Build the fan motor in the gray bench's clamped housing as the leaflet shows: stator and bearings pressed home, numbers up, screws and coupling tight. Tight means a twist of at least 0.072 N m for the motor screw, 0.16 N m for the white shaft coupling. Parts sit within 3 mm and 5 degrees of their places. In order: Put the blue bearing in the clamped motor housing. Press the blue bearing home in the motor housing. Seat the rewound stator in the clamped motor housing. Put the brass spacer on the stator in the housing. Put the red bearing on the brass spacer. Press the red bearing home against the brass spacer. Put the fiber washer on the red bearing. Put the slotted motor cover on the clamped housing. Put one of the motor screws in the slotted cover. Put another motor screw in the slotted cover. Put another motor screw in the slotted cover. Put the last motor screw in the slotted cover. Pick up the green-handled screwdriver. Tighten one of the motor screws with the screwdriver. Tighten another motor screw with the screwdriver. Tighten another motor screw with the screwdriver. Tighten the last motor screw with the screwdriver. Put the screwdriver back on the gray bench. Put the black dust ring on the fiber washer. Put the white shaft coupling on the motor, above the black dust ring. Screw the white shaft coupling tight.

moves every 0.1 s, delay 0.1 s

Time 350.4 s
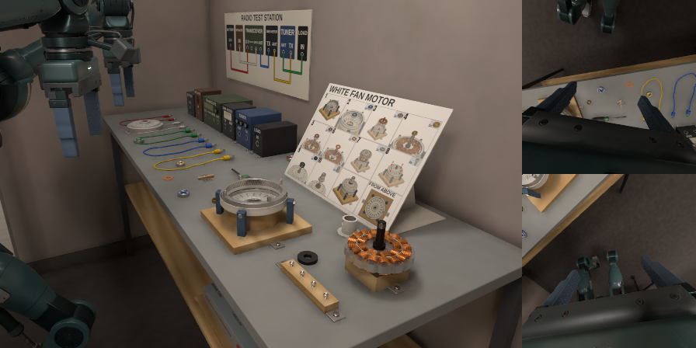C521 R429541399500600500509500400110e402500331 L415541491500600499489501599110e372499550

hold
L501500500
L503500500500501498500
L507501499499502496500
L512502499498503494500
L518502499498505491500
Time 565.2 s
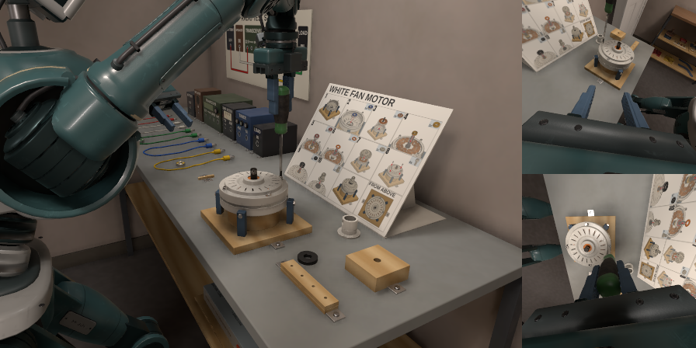C521 R509541458500600501576499565029e495482384 L448558494567555450440500420048e337531521

R500491499499495500500
R500491499499475500500
R499496499500453500500
R500500499500443500500
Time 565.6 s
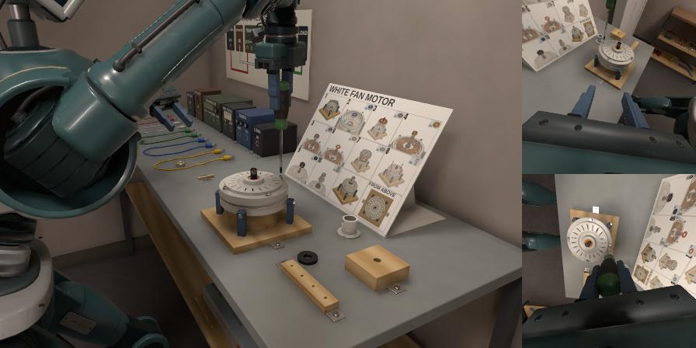C521 R509538457500600500549500587029e497484383 L448558494567555450440500420048e337531521

R500500499500440500500e509510497
R500500499500440500500
R500500499500441500500
R501501499500441500500
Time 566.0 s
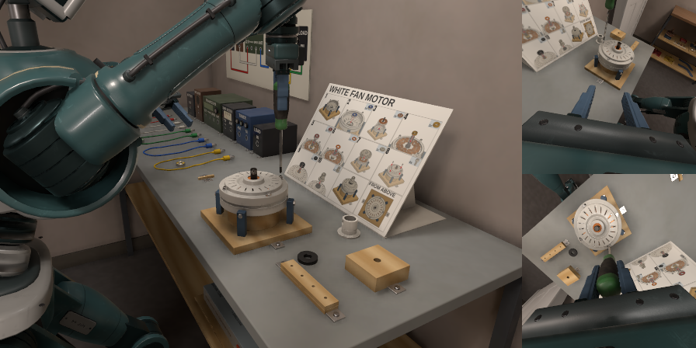C521 R509539457500600500464500593029e501488383 L448558494567555450440500420048e337531521

R501501500500440500500
R501500500500440500500e505509499
R502500500500440499500
R502500500500440499500
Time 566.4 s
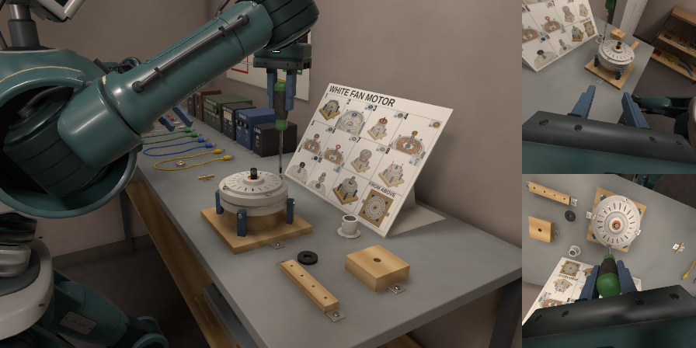C521 R510539457500600500405500531029e504493383 L448558494567555450440500420048e337531521

R501500500500441500500
R501501500500441500500
R501501501500440500500
R501500501500441500500e503507502
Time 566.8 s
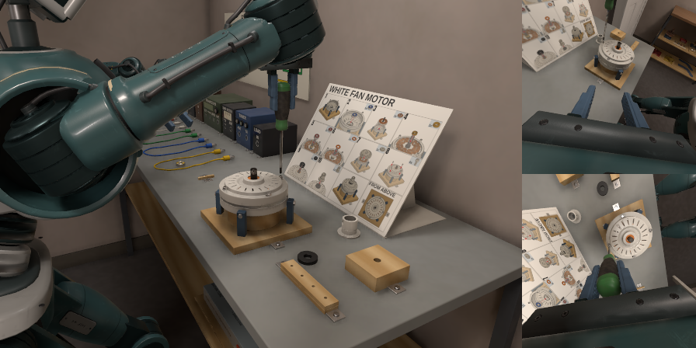C521 R510539457500600500415500447029e506498383 L448558494567555450440500420048e337531521

R500500502500440500500
R500500502500440499500
R500501502500441499500
R500501501500441500500
